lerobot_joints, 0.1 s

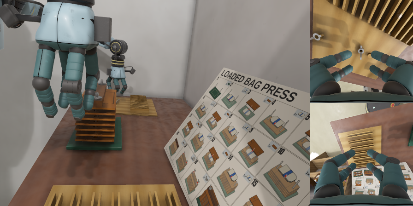R joints 92 73 -84 113 93 -97 -45, 429 -316 230, 0 0 -100, 9 100 0, 25, tips 19 -21 130, 19 21 131, -19 21 131, -19 -21 131. L joints 61 77 -79 95 -98 74 -46, 436 433 58, -1 0 -100, 44 -90 0, 36, tips 19 26 110, 19 -26 111, -19 -26 110, -19 26 111. Torso joints 740. Base. Camera 517 -639 333, 10 96 -27, 99 -7 10
{"right_j1.pos": 91.7, "right_j2.pos": 72.7, "right_j3.pos": -84.0, "right_j4.pos": 112.9, "right_j5.pos": 93.2, "right_j6.pos": -96.8, "right_j7.pos": -44.6, "right_grip.pos": 23, "right_thumb_x.pos": 18.7, "right_thumb_y.pos": -20.9, "right_thumb_z.pos": 130.5, "right_index_x.pos": 18.6, "right_index_y.pos": 20.7, "right_index_z.pos": 131.0, "right_middle_x.pos": -18.6, "right_middle_y.pos": 20.9, "right_middle_z.pos": 130.7, "right_ring_x.pos": -18.6, "right_ring_y.pos": -20.8, "right_ring_z.pos": 130.7, "left_j1.pos": 61.0, "left_j2.pos": 77.0, "left_j3.pos": -78.9, "left_j4.pos": 94.6, "left_j5.pos": -97.6, "left_j6.pos": 73.8, "left_j7.pos": -45.9, "left_grip.pos": 32, "left_thumb_x.pos": 18.6, "left_thumb_y.pos": 25.8, "left_thumb_z.pos": 110.2, "left_index_x.pos": 18.6, "left_index_y.pos": -26.2, "left_index_z.pos": 110.7, "left_middle_x.pos": -18.6, "left_middle_y.pos": -26.2, "left_middle_z.pos": 110.5, "left_ring_x.pos": -18.6, "left_ring_y.pos": 26.0, "left_ring_z.pos": 110.5, "t1.pos": 739.5, "forward.pos": 0.0, "left.pos": 0.0, "turn_left.pos": 0.0}

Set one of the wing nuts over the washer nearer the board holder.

{"right_j1.pos": 91.7, "right_j2.pos": 72.7, "right_j3.pos": -84.0, "right_j4.pos": 112.9, "right_j5.pos": 93.2, "right_j6.pos": -96.8, "right_j7.pos": -44.6, "right_grip.pos": 23, "right_thumb_x.pos": 18.7, "right_thumb_y.pos": -20.9, "right_thumb_z.pos": 130.5, "right_index_x.pos": 18.6, "right_index_y.pos": 20.4, "right_index_z.pos": 130.9, "right_middle_x.pos": -18.6, "right_middle_y.pos": 21.2, "right_middle_z.pos": 130.9, "right_ring_x.pos": -18.6, "right_ring_y.pos": -20.8, "right_ring_z.pos": 130.7, "left_j1.pos": 59.8, "left_j2.pos": 77.1, "left_j3.pos": -79.5, "left_j4.pos": 94.9, "left_j5.pos": -98.6, "left_j6.pos": 71.6, "left_j7.pos": -47.3, "left_grip.pos": 32, "left_thumb_x.pos": 18.6, "left_thumb_y.pos": 25.9, "left_thumb_z.pos": 110.2, "left_index_x.pos": 18.6, "left_index_y.pos": -26.1, "left_index_z.pos": 110.8, "left_middle_x.pos": -18.6, "left_middle_y.pos": -25.6, "left_middle_z.pos": 110.6, "left_ring_x.pos": -18.6, "left_ring_y.pos": 25.1, "left_ring_z.pos": 109.8, "t1.pos": 739.5, "forward.pos": 0.0, "left.pos": 0.0, "turn_left.pos": 0.0}
